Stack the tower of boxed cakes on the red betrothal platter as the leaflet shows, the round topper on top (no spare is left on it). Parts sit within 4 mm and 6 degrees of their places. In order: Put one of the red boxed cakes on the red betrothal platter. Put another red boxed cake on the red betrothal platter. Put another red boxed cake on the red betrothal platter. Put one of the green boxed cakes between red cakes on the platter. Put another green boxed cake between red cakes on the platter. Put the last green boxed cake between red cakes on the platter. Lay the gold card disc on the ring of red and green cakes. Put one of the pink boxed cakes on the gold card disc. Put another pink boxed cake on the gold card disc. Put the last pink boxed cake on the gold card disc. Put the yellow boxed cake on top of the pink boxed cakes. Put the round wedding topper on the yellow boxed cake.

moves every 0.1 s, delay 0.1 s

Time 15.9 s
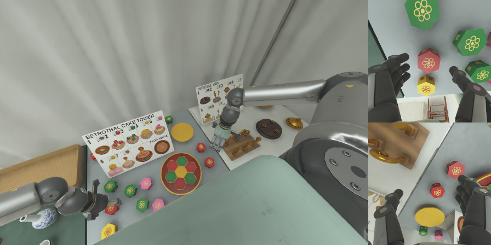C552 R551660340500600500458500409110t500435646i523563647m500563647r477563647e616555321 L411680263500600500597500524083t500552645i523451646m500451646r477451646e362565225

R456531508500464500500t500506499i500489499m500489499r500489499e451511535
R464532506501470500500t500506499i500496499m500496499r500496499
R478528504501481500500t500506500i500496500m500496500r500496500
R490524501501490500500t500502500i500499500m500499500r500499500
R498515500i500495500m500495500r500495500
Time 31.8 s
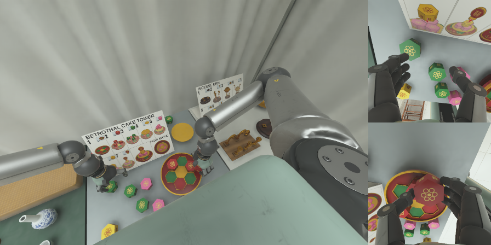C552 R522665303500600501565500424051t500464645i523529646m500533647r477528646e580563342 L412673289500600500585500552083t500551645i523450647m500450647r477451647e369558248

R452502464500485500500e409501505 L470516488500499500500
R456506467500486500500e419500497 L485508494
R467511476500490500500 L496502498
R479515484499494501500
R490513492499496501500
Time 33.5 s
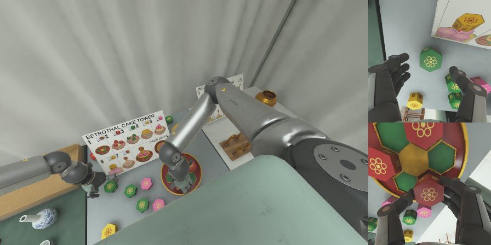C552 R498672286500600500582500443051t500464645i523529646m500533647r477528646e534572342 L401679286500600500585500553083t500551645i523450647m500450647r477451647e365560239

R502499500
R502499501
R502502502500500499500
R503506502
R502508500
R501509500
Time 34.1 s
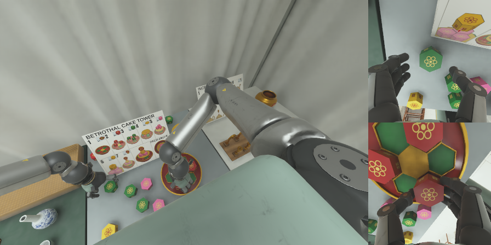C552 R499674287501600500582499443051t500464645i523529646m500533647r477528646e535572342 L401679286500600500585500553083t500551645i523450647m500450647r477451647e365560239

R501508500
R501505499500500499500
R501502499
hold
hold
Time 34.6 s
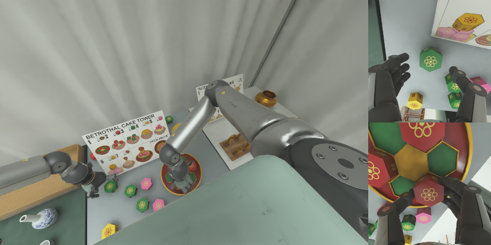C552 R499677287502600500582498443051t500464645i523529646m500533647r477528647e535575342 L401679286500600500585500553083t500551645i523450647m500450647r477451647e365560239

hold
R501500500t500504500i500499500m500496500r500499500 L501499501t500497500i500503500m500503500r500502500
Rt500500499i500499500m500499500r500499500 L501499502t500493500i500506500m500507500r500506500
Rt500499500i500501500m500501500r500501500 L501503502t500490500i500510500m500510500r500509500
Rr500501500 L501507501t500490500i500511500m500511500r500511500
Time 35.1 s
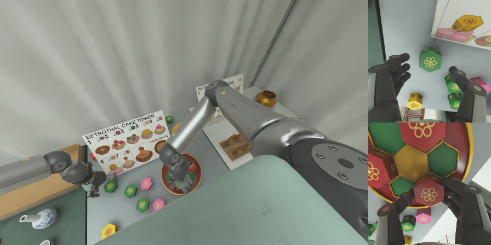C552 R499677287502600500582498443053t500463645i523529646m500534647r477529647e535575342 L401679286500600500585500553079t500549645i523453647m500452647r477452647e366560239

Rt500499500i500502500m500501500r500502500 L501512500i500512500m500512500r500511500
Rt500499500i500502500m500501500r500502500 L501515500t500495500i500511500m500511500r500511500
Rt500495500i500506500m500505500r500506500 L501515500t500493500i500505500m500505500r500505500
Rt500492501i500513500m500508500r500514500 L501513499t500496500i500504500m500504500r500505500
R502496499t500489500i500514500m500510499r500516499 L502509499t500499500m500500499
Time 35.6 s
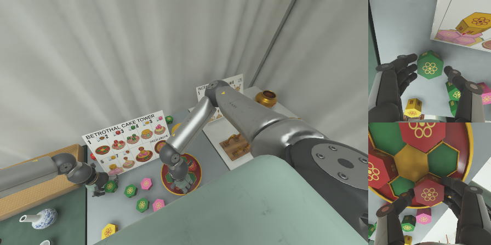C552 R499677287502600500582498443057t500461645i523532646m500536647r477531647e535575342 L400686287500600500585500553054t500539645i523468647m500467647r477467647e367564241

R502490499500500501500t500488500i500514500m500511499r500515500 L501506499t500498499m500503499r500502499
R501482499i500509500 Lt500494499i500503499m500505499r500503499
R501478500t500495500 L501500500t500491499i500504499m500506500r500504499
R502483503500502500500
R505492510500506501500 Lt500491498i500504499m500507499r500505499
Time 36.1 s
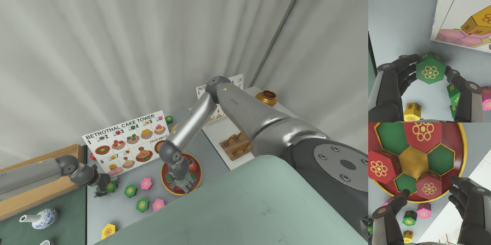C552 R499671287501600500582499443082t500449645i523549647m500549646r477549647e535570343 L401689287500600500585500553052t500537645i523471646m500467646r477469646e367566242

R510497525500516501500 L501497500t500491499i500503500m500508499
R515499541500527500500 L502494500m500509499r500505499
R519500554500535500500e557486506 L506486501
R521500560500538501500e560484502 L513477501500501501500
R522499563500540501500 L529470503
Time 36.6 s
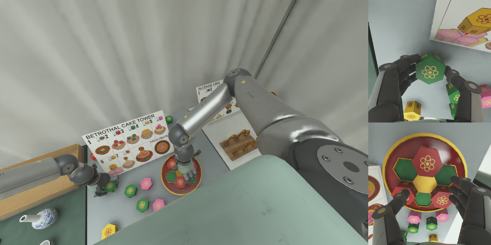C552 R505669304501600500555499416083t500448645i523549647m500549646r477550647e555565346 L402687287501600500585499553051t500536645i523473646m500467647r477470646e367565242

R523499563500541501500 L546466506500502500500
R523499563500540500500 L558466508500503500500
R522499562500539500500 L565468509499503500500
R519500555500536500500 L567475509499503500500e532494552
R516500546501530500500 L567482509500502500500
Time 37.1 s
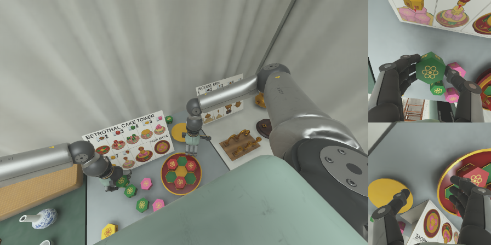C552 R516669338500600499482499402083t500448645i523549647m500549646r477550647e579560343 L426670290500600500587500550051t500536645i523473646m500467647r477470646e373560255

R510501530501520500500 L567490509500502500500
R505502514501510500500 L567496508500503500500
R501501504 L566499508500503500500
R500500500500501500500 L565499508500503500500e560500540
L560499507e558491534
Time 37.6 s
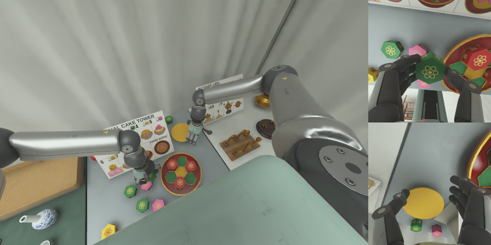C552 R521670353500600500451500413083t500448645i523549647m500549646r477550647e583561341 L463665295499600500589501545051t500536645i523473646m500467647r477470646e398563281

L551499506501502499500
L533500503
L515501501
L504501500500501500500
L501500499
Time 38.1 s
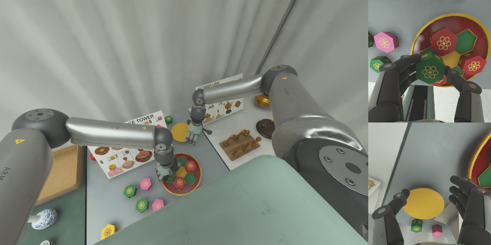C552 R520670353500600499451499413083t500448645i523549647m500549646r477550647e582561341 L485665297500600500590500543051t500536645i523473646m500467647r477470646e419562292

hold
hold
hold
hold
R498499498 L498499498
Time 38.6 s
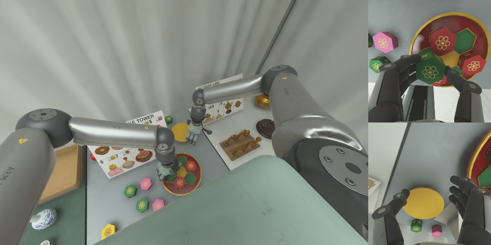C552 R521670353500600499451499413083t500448645i523549647m500549646r477550647e583561341 L486665298500600500591501542051t500536645i523473646m500467647r477470646e420562292

L497500497
R498498498 L497500498
hold
hold
hold
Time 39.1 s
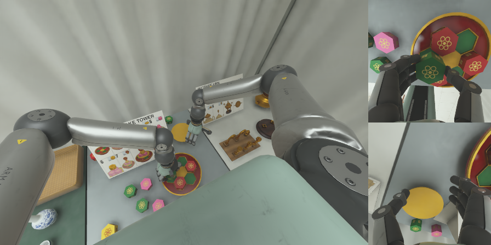C552 R520670353500600499451499413083t500448645i523549647m500549646r477550647e582561341 L485666297500600500591500542051t500536645i523473646m500467647r477470646e419562292

L500499498500499500500
L499499496501499500500
L499499495
L499500496
L500503497
L500508498
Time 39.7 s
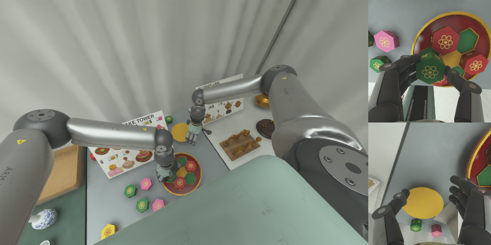C552 R520670353500600499451499413083t500448645i523549647m500549646r477550647e582561341 L485666296500600500590500543051t500536645i523473646m500467647r477470646e419562292

L500513499501500500500
L499515499
L499515498
L500514498
L500511499
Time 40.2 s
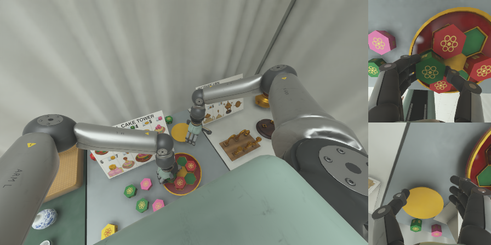C552 R520670353500600499451499413083t500448645i523549647m500549646r477550647e582561341 L485673296499600501590500543051t500536645i523473646m500467647r477470646e420567292

L499507499
L499503499
hold
Li500502499r500503500
hold
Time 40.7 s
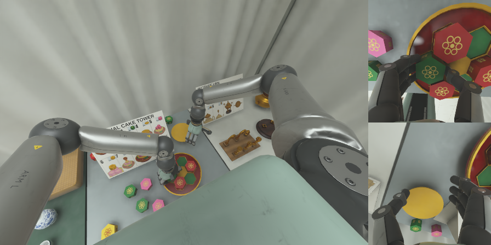C552 R520670353500600499451499413083t500448645i523549647m500549646r477550647e582561341 L485677296499600501590500543051t500536645i523473646m500467647r477470646e421569291

Lt500493499m500506499
Lt500498500i500501500m500502500r500501500
L500500499t500501500i500499501m500499500r500500499
Lr500499500
Lt500501500i500499500m500499500
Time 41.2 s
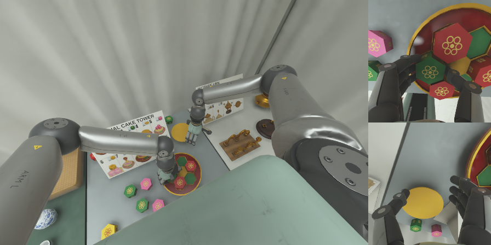C552 R520670353500600499451499413083t500448645i523549647m500549646r477550647e582561341 L485677296500600501590500543053t500537645i523473646m500467647r477470647e421569291

Lt500501500i500498500m500499500r500499500
Lt500503500i500496500m500497500r500496500
Lt500507500i500489500m500494500r500490500
L499499499t500509500i500484500m500491500r500487500
L499496499t500511500i500484500m500489500r500487500
R499499498 L499490499t500511500i500487500m500489500r500489500
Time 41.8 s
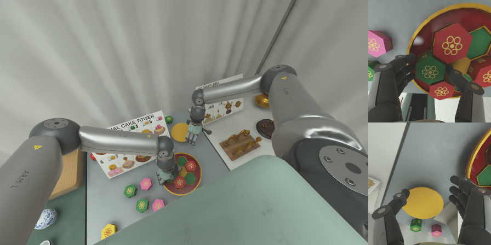C552 R520670353500600499451499413083t500448645i523549647m500549646r477550647e582561341 L485677296500600501590500543067t500544645i523460647m500459647r477459647e421569291

R497497495 L499478499500499501500t500507500
R493495490 L497467499500497501500t500503500
R483496478501500500500e487499504 L489459502500490500500e487465501
R473498464e477503507 L476459505500481499500e478458494
R464499453e467507508 L460468509500469499500e463470487
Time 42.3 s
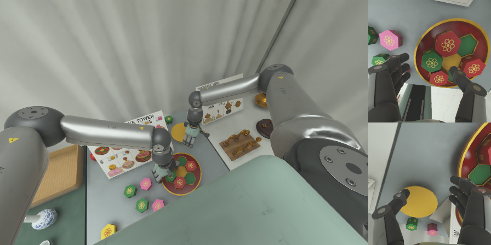C552 R515669346500600500451500413083t500448645i523549647m500549646r477550647e579561342 L481661297499600501585500552084t500552645i523451647m500450647r477451647e417559292

R459500448e459510508 L448481512500459500500e454486479
R458500447e452511506 L443491513500455500500
R459500446500500500500e448512503 L442497514500454500500
R459499445e443512499 L442499515500453500500
R459499445e434503495 L444500514500454500500
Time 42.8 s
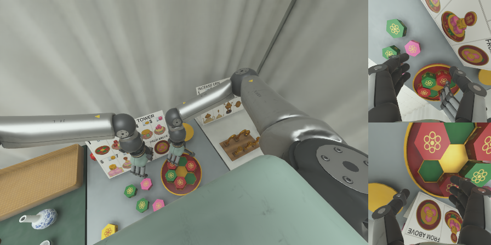C552 R494669319500600500451500413083t500448645i523549647m500549646r477550647e557566345 L454654305499600500523500597084t500552645i523451647m500450647r477451647e395551280

R459499445e431499490 L448499512501458500500
R459499446e429495483 L456499510501464500500
R459502445e433500477 L471499507501476500500
R459505446e440508472 L486499503500488500500
R460512446e445518465 L496499501
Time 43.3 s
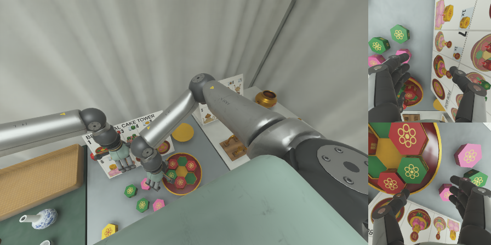C552 R471670290501600501451501413083t500448645i523549647m500549646r477550647e520566338 L431654312500600500460500592084t500552645i523451647m500450647r477451647e382552267

R462518448e451521461
R465520452 L502499500
R471518460500500501500
R481512474
R491506486
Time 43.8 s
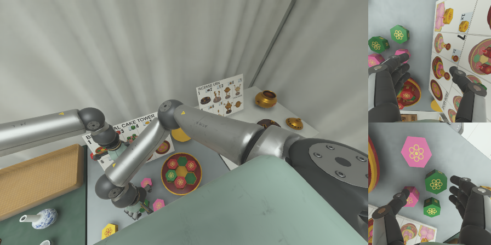C552 R452679265501600501451501413083t500448645i523549647m500549646r477550647e494577318 L431654312500600500459500591084t500552645i523451647m500450647r477451647e381552267

hold
R501500499
hold
hold
hold
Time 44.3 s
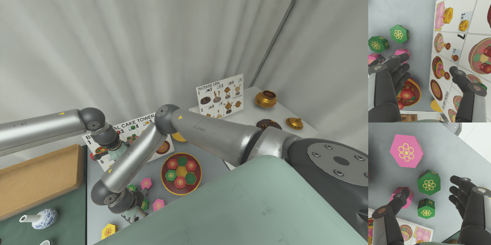C552 R450681263500600501451501413083t500448645i523549647m500549646r477550647e492578314 L430654312500600500459500591084t500552645i523451647m500450647r477451647e381552267

hold
R502499501 L503499500
R503499501
L503499500
R502500500
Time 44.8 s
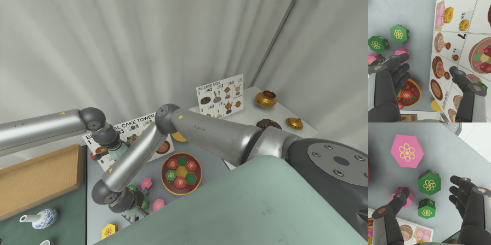C552 R451680263500600501451501413083t500448645i523549647m500549646r477550647e492578314 L431654312500600500459500591084t500552645i523451647m500450647r477451647e381552267

hold
hold
R501503499500499500500t500505500i500497500m500496500r500497500
R501507498t500508500i500493500m500492500r500494500
R501511498t500511500i500490500m500489500r500491500
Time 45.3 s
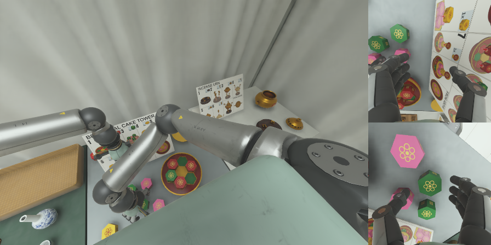C552 R451682264500600501451501413080t500450645i523548647m500548646r477549647e492579314 L431654312500600500459500591084t500552645i523451647m500450647r477451647e381552267

R500513499t500510500i500489500m500488500r500489500
R501514500i500488500m500488500r500488500
R501513500t500506500i500490500m500495500r500489500e504512498
R501510500i500495500m500495500r500495500
R501506500t500505500i500496500r500496500
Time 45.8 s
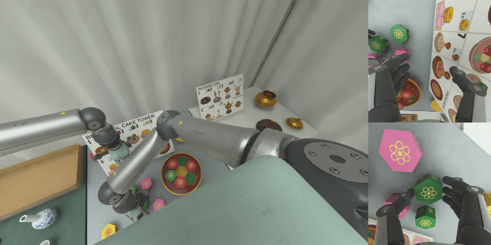C552 R451689263500600501451501413055t500461645i523533647m500534646r477533647e493583312 L431654312500600500459500591084t500552645i523451647m500450647r477451647e381552267

Rt500505500m500500501
Rt500502500i500499500m500499500
Rt500505499i500498499m500497499r500497499
Rt500508498i500496499m500494499r500496499
R501500500i500497499
Rt500509498i500496499m500493499r500495499
R502497500t500508499i500497500m500492499
R502493500
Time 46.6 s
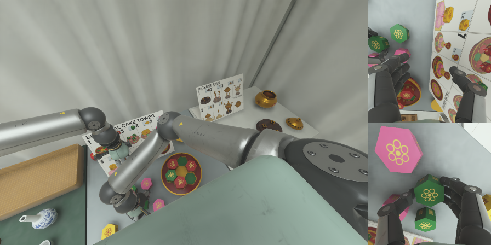C552 R450690263500600501452501413052t500464644i523529646m500534646r477530646e493585312 L431654312500600500459500591084t500552645i523451647m500450647r477451647e381552267

R501484499500499500500
R503474500499498500500 L501499499
R511466504500493500500 L501502496
R522462509500487500500 L501506489
R536463517500477500500e519466532 L501516474
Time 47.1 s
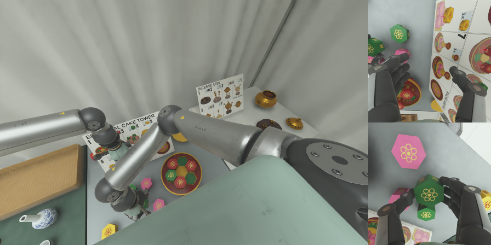C552 R454678265500600500458500409052t500464645i523528646m500533646r477530646e495576319 L431655311500600500459500591084t500552645i523451647m500450647r477451647e381553266

R549468523500468500500e527461536 L501526460
R557478526501463500500e535467536 L502535448
R560488528501461499500 L501538445
R560495528500460499500 L501536454
R558498528500461499500 L501531468
